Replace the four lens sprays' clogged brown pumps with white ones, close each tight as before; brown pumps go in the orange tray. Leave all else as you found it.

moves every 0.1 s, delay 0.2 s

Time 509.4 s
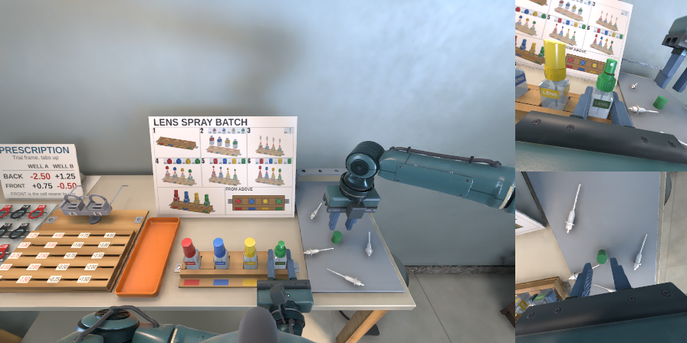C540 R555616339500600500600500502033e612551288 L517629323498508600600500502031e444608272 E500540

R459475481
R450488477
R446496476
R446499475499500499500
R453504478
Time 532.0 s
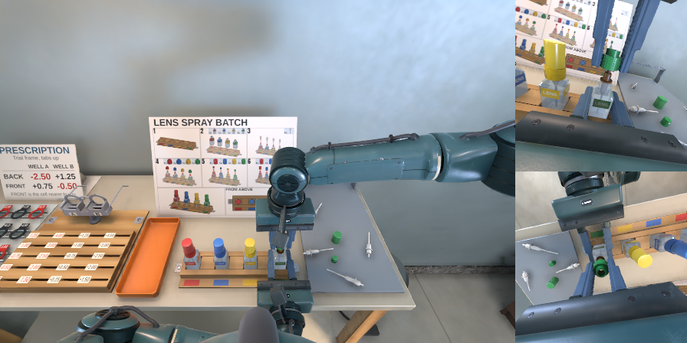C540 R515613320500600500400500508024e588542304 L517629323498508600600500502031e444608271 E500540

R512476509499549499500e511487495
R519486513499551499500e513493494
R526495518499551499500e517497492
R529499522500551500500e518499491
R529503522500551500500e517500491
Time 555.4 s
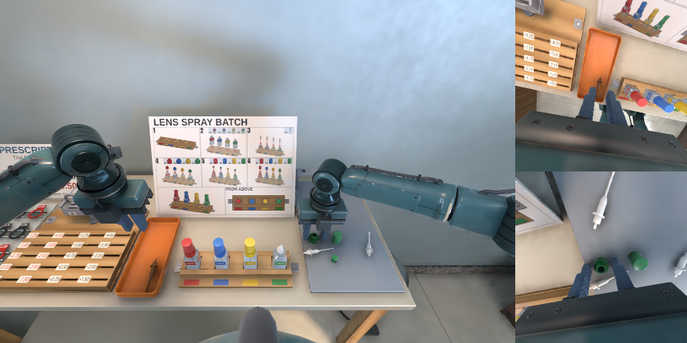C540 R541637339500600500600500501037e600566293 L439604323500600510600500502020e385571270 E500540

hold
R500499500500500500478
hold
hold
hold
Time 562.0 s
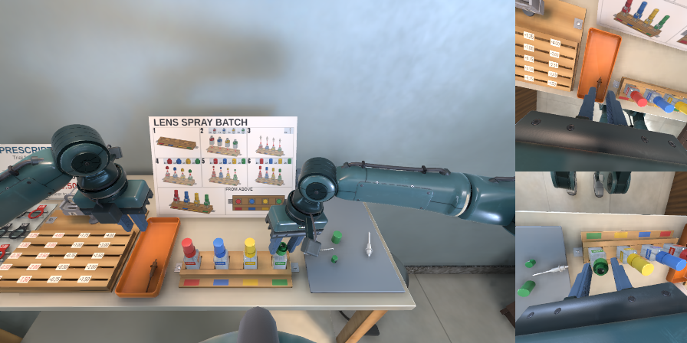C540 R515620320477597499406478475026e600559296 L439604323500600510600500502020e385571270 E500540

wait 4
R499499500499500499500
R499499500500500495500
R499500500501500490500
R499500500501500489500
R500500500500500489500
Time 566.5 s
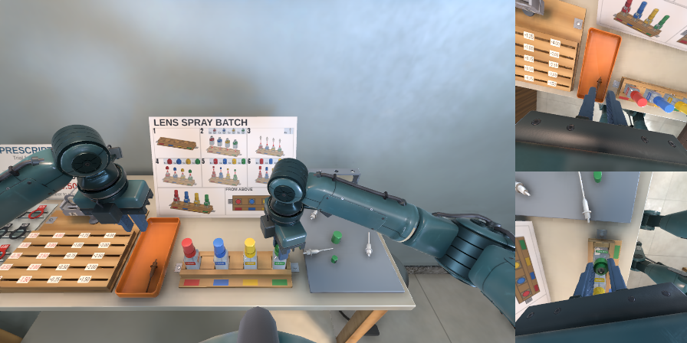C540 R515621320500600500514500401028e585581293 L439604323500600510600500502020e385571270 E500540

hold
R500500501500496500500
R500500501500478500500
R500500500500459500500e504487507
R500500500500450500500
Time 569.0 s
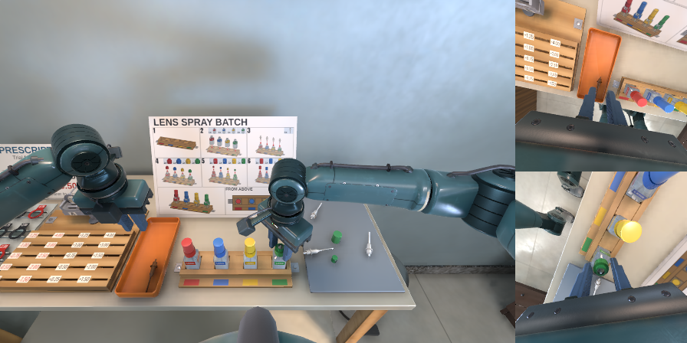C540 R515621320500600500415500553033e589558302 L439604323500600510600500502020e385571270 E500540

R500500500500471500500
R500500500500485500500
R500500500
hold
R500500500500500500483
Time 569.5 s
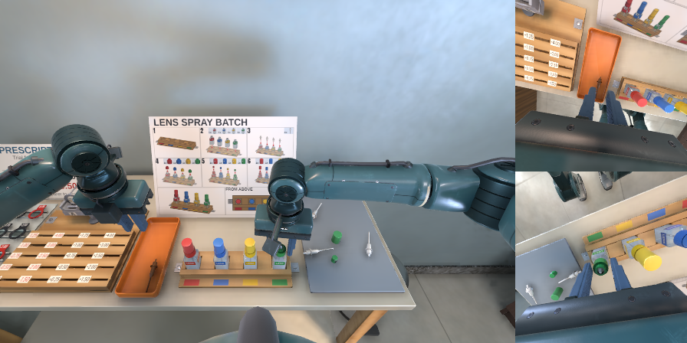C540 R515621320500600500400500509033e589557302 L439604323500600510600500502020e385571270 E500540

hold
hold
hold
hold
hold
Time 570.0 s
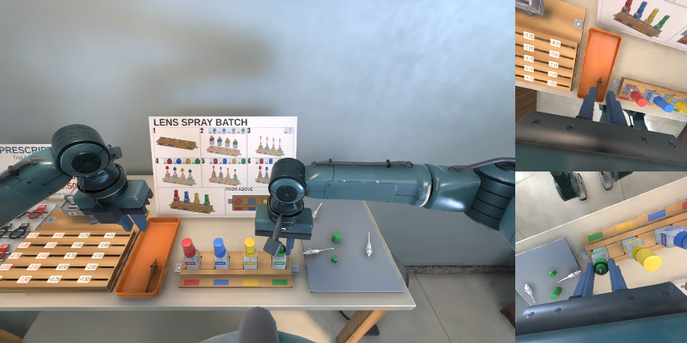C540 R515621320500600500400500509025e589557302 L439604323500600510600500502020e385571270 E500540

R500500500500522500500
R500501500500544500500e500503499
R500501499500551499500
R500501499499551499500
R500501500499551499500
R500501500499551499500
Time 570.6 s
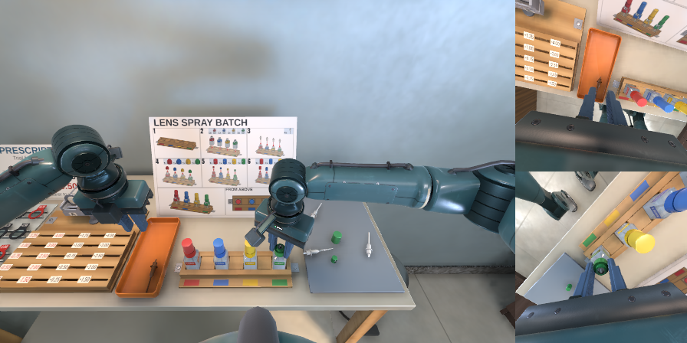C540 R515622320500600501431499573025e589560301 L439604323500600510600500502020e385571270 E500540

R500501499500552499500
R500501499500552499500
R500501499499551500500e500507498
R500501499499551500500
R500501499499552499500
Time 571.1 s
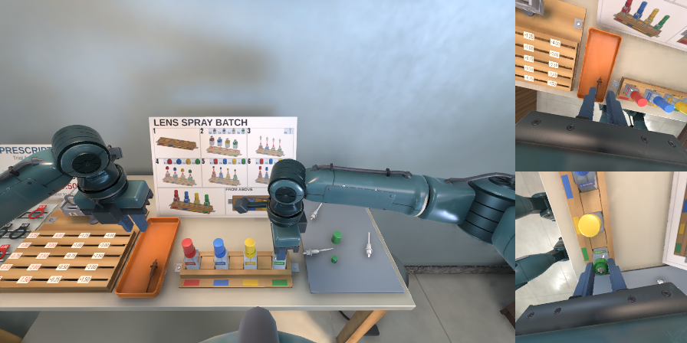C540 R515622320500600501513499599025e589564300 L439604323500600510600500502020e385571270 E500540

R500501499499551499500
R500501499499551500500
R500501500500552500500
R500501500500551500500e499507497
R500501500500551500500
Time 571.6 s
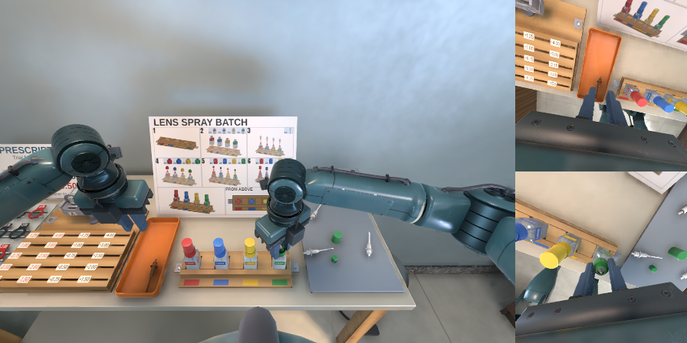C540 R515622320500600501590500544025e588570298 L439604323500600510600500502020e385571270 E500540

R500501500499552500500
R500501500499551499500
R500501500500551499500
R500501500500552499500
R500501500500551499500e498510496
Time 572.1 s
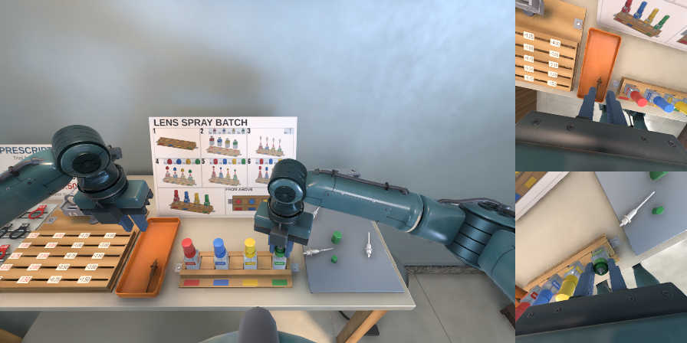C540 R515622320500600500587500450025e587575296 L439604323500600510600500502020e385571270 E500540

R501501500500549499500
R501501500500541499500
R501501500500529500510
R500501500500515500508
hold
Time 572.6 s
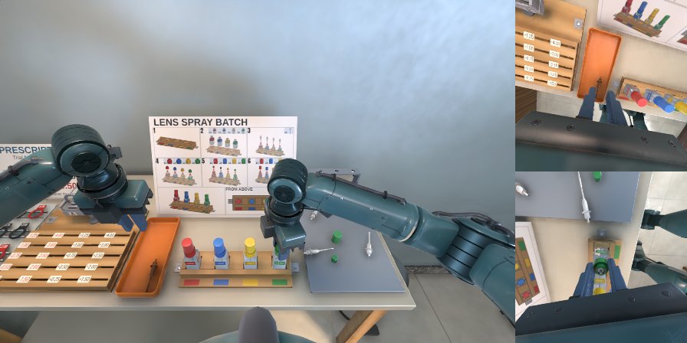C540 R515622320499600500513500401025e586581293 L439604323500600510600500502020e385571270 E500540

R500500500
R500500500500497500500
R500500500500479500500
R500500500500459500500
R500499500500450500500e504485507
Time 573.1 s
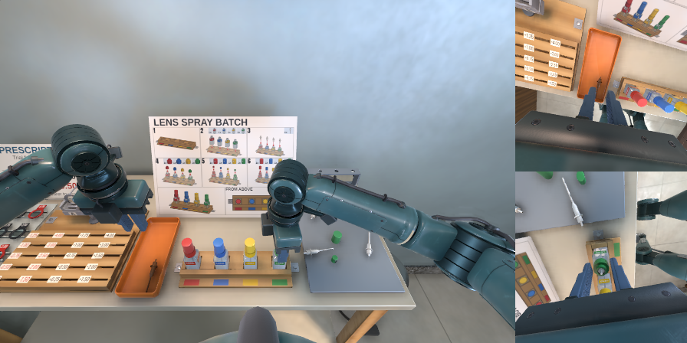C540 R515622320500600500516500401033e586580294 L439604323500600510600500502020e385571270 E500540

R500499500500448501500
R500500500499449501500
R500500500499449501500
R500500500500449501500
R500500500500449501500e502487505
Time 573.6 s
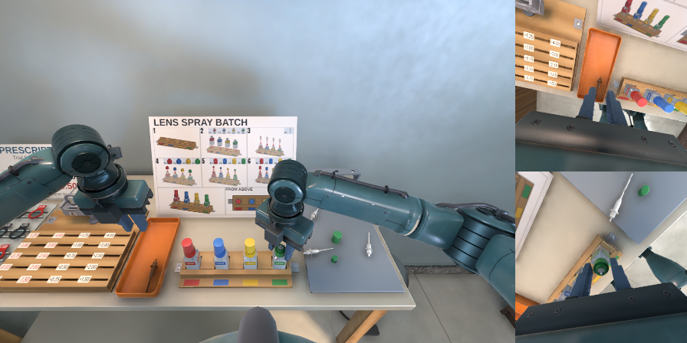C540 R515622320500600500593500464033e587574296 L439604323500600510600500502020e385571270 E500540

R500500500500450500500
R500499500500449500500
R500500500500449501500
R500500500500449501500
R500500500500448501500e501488504
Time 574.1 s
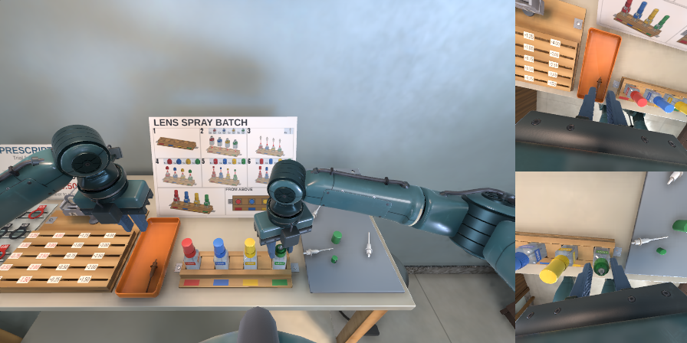C540 R515622320500600500582500557033e588568299 L439604323500600510600500502020e385571270 E500540

R500500500500449501500
R500500500500450501500
R500500500500449500500
R499499500500449501500
R499500500500448501500
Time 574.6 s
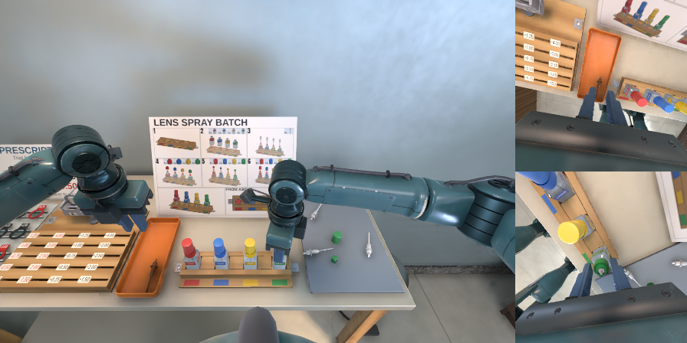C540 R515622320500600500508500600033e589563300 L439604323500600510600500502020e385571270 E500540

R500500500500449500500e500490503
R500500500500449501500
R500500500500449501500
R500500500500450501500
R500500500500459501500
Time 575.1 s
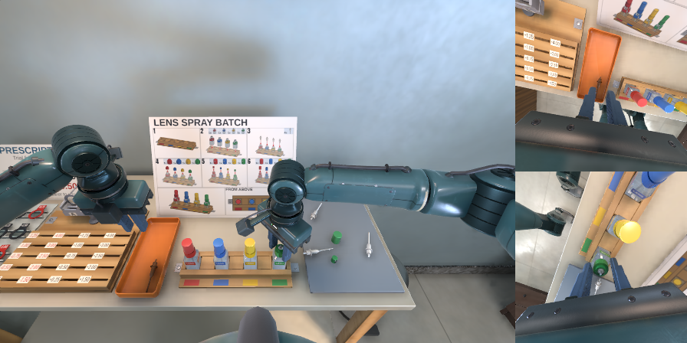C540 R515622320500600500416500554033e589559301 L439604323500600510600500502020e385571270 E500540

R500500500500471500500e500493502
R500500500500485500500
hold
hold
R500500500500500500483
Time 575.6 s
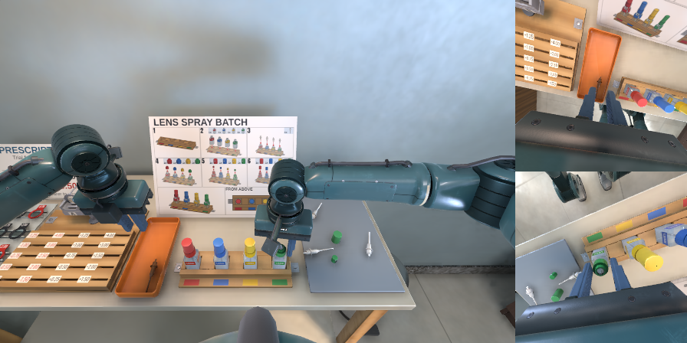C540 R515622320500600500401500510033e589556302 L439604323500600510600500502020e385571270 E500540

hold
hold
hold
hold
hold
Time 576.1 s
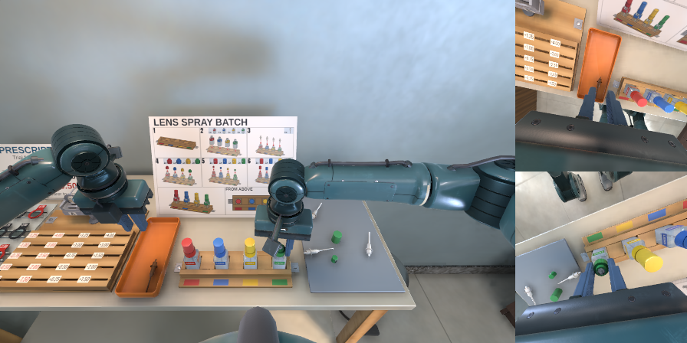C540 R515622320500600500401500510024e589557302 L439604323500600510600500502020e385571270 E500540

R500500500500519500500
R500500500500538499500
R500500500500544499500
R501500500500544499500
R501500500500545499500
R501500500500544499500
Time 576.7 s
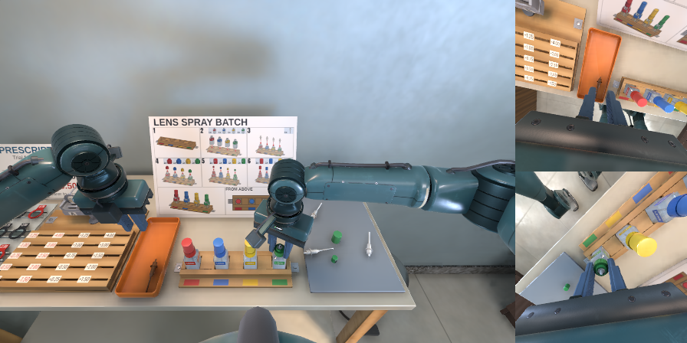C540 R515622320500600500420500560024e589559301 L439604323500600510600500502020e385571270 E500540

R501500500500545499500
R500501500500545499500e500504499
R500501499499545499500
R500500499499544499500
R500500499499544499500
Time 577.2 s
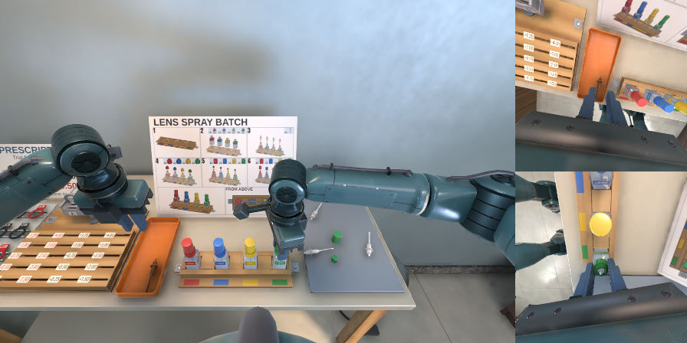C540 R515622320500600501493499600024e589563300 L439604323500600510600500502020e385571270 E500540

R500500499499544500500
R500500499499545500500
R500501499499544500500
R500501499499544499500
R500500499499544499500e499506498
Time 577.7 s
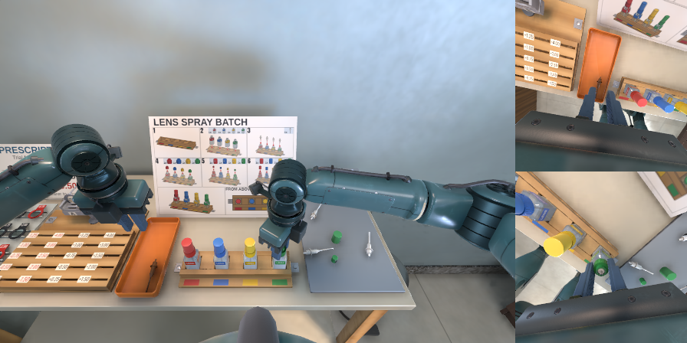C540 R515622320500600501576500565024e589567299 L439604323500600510600500502020e385571270 E500540

R500500499500544500500
R500500499500542500500
R500500499500530500500
R499500499499518500500
R500500500499513500500
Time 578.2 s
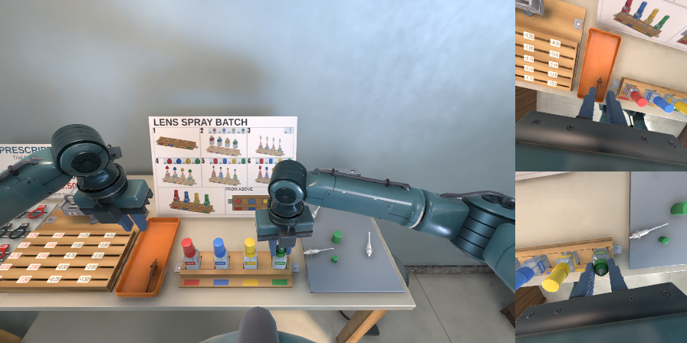C540 R515622320500600501600500495024e588572297 L439604323500600510600500502020e385571270 E500540

R500500500499513500500
R500500500500513500500
R500500500500512500500
R500500500500512500500
R500500500500513500500
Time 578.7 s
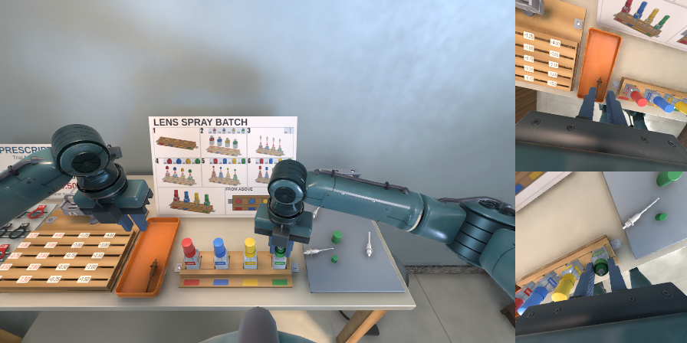C540 R515622320500600500595500470024e588573297 L439604323500600510600500502020e385571270 E500540

R499500499500512500500
R499500499500512500500
R500500500499513500500
R500500500499512500500
R500500500500498500500
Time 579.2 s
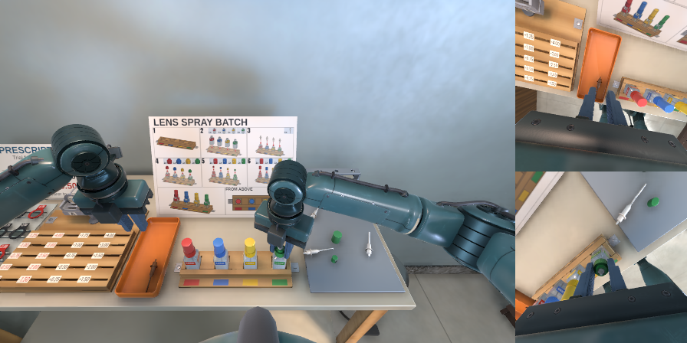C540 R515622320500600501587500450024e587575296 L439604323500600510600500502020e385571270 E500540

hold
hold
hold
hold
R500500500500508500500
R500500500500515500500
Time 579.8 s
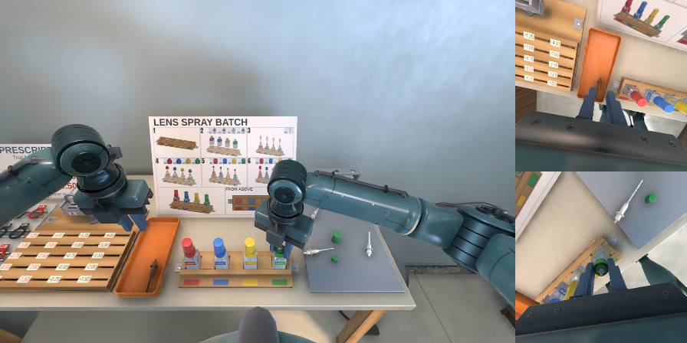C540 R515622320500600500586500450024e587575296 L439604323500600510600500502020e385571270 E500540

R500500500500510500500
R500500500500504500500
hold
hold
R500500500500501500511
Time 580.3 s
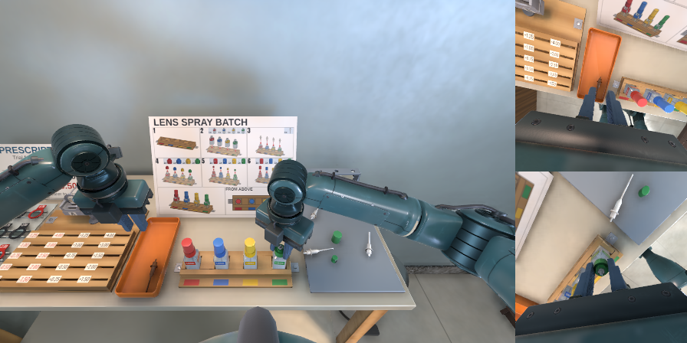C540 R515622320500600500579500439024e587576295 L439604323500600510600500502020e385571270 E500540

hold
hold
hold
R500496500
R500489500
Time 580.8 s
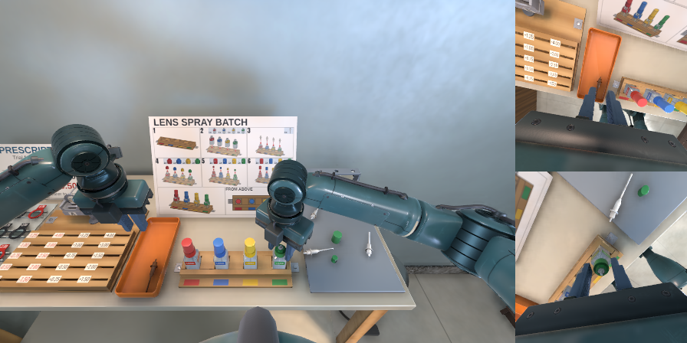C540 R515622320500600500578500438035e587576295 L439604323500600510600500502020e385571270 E500540

R500478500500498500500
R499465500500495500500e501476511
R503460500500492500492e507462513
R512465501500490500500e513462508
R525475503500487500500e523474498
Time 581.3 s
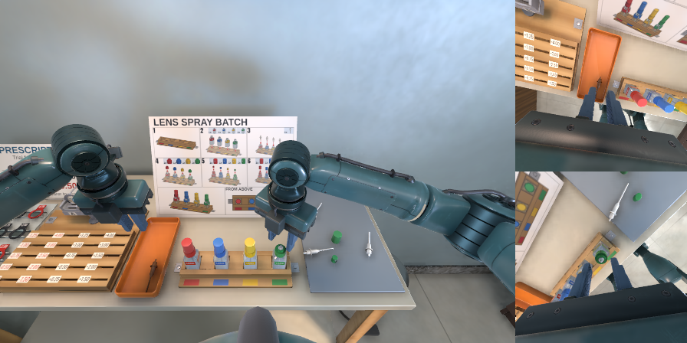C540 R516606320500600501584500445027e588566299 L439604323500600510600500502020e385571270 E500540

R541488505500486500500e535487486
R552499506499484500500e543494477
R556507506499482500500e543495472
R551519506500481500500
R540534504500480500500
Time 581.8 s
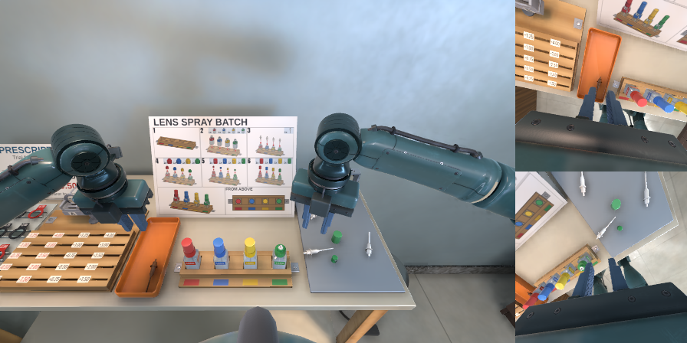C540 R542604323500600501596500473027e607558291 L439604323500600510600500502020e385571270 E500540

R526543503500482500500
R512545502500485500500
R504539501500489500500
R501527500500494500500
R501515500
